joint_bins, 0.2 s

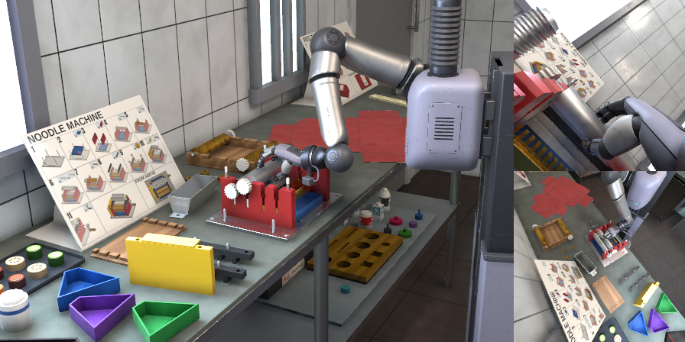R joints 119 -5 45 123 -134 -105 154, 464 8 102, 65 -22 -73, 68 -26 68, 29, tips 12 18 105, 20 59 105, 5 59 105, -8 36 47. Torso joints 770. Base. Camera 138 1608 714, 20 -92 -35, -98 -20 -3

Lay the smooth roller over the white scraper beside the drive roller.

124 125 124 126 126 128 132 43 128 128 128 128 128 128 128 128 128 128 128 128 128 128 128 128
